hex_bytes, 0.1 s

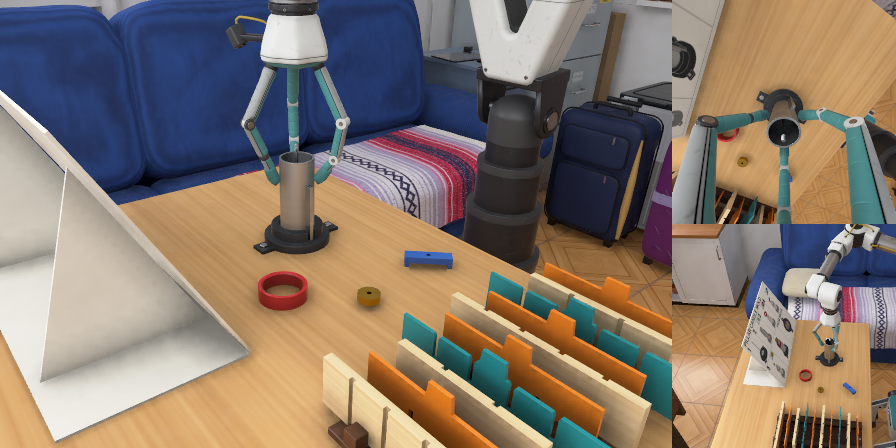R -47 290 745, 1 100 1, 80 -1 60, 51, tips 0 -33 199, 27 16 199, -27 16 199. Camera 391, 1 44 90, 100 -2 0

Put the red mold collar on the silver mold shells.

800800800800800800AA5800800800800800800800800800
